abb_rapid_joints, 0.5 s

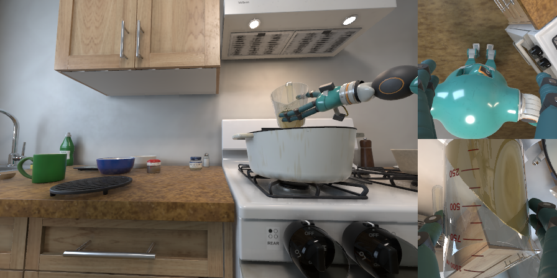R joints -41 50 81 125 69 -20 -115, 330 -639 269, 95 -30 6, 25 66 -71, 107, tips 0 -62 149, 12 61 149, -12 63 148. L joints 167 35 -77 67 -38 115 -7, 300 -49 402, 0 0 -100, 0 -100 0, 126, tips 0 75 145, 12 -74 147, -12 -74 147. Torso joints 413. Camera 165 -60 111, 74 -67 7, -67 -74 0
T_ROB_R: MoveAbsJ [-40.5,50.2,81.0,125.2,69.2,-20.0,-115.0], vmax, fine, tool0;
T_ROB_R: g_MoveTo 107.2;
T_ROB_R: Set_thumb [0.0,-62.0,148.5];
T_ROB_R: Set_index [11.5,61.3,149.5];
T_ROB_R: Set_middle [-11.5,63.4,148.2];
T_ROB_L: MoveAbsJ [167.2,35.0,-77.1,67.0,-38.3,114.6,-7.1], vmax, fine, tool0;
T_ROB_L: g_MoveTo 126.1;
T_ROB_L: Set_thumb [0.0,75.2,145.4];
T_ROB_L: Set_index [11.5,-74.1,146.5];
T_ROB_L: Set_middle [-11.5,-74.1,146.5];
Set_torso [412.6];

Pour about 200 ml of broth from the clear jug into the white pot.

T_ROB_R: MoveAbsJ [-40.4,50.2,81.0,125.3,69.0,-19.9,-115.0], vmax, fine, tool0;
T_ROB_R: g_MoveTo 92.5;
T_ROB_R: Set_thumb [0.0,-33.9,150.3];
T_ROB_R: Set_index [11.5,40.3,151.5];
T_ROB_R: Set_middle [-11.5,44.1,151.4];
T_ROB_L: MoveAbsJ [167.2,35.1,-77.1,67.2,-38.3,114.6,-7.1], vmax, fine, tool0;
